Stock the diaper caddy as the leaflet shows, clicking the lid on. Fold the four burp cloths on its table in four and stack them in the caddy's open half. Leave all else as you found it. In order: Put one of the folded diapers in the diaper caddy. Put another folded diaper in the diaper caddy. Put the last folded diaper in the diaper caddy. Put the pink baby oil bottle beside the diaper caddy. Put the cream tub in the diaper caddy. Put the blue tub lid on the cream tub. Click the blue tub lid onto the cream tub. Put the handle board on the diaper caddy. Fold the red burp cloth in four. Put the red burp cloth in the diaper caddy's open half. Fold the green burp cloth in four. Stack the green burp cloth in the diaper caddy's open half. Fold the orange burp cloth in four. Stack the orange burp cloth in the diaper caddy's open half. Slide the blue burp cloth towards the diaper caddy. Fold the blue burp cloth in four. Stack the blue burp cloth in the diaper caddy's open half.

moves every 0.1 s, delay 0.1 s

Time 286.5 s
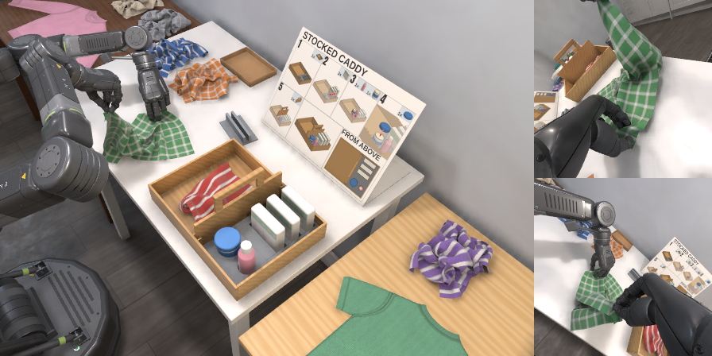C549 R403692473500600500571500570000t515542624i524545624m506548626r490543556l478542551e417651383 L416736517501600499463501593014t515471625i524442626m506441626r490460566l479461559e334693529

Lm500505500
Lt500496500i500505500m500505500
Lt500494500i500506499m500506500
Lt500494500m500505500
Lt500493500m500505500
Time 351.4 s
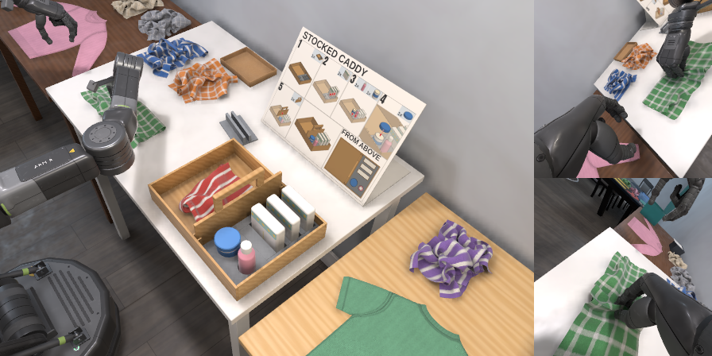C549 R389736526500600500437500577000t515536625i524549625m506551626r490540561l479540555e414687432 L342702564500600500406500467048t515485624i524422625m506422625r490460566l478461560e246679549

Rl500500498
Rr500501498l500501498
hold
Rl500501499
Rr499501499l500501499
R500500499
R500497498r499501499l500501499
R500492498r500501499
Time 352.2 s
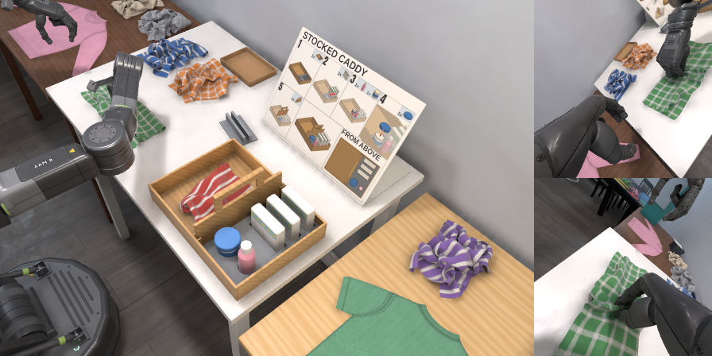C549 R389736526500600500436500577000t515536625i524549625m506551626r490541557l478541551e414687432 L342702564500600500406500467048t515485624i524422625m506422625r490460566l478461560e246679549

R500486499r500502499
R500481499
R499477499t506542478e498488502
R499475498e498486501
R500474499e497487502
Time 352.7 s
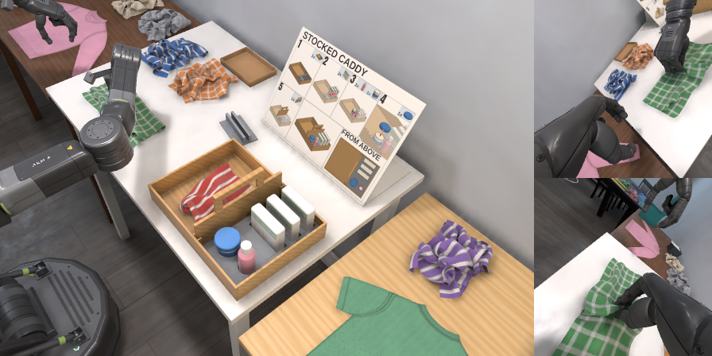C549 R389728526500600500436500577000t514537625i524549625m506552626r490543556l478542551e414684432 L342702564500600500406500467048t515485624i524422625m506422625r490460566l478461560e246680549

R500474499500500501500e496488502
R500475499e496489502
R500474499e496489502
R500475498e496489503
R500474499e495488502
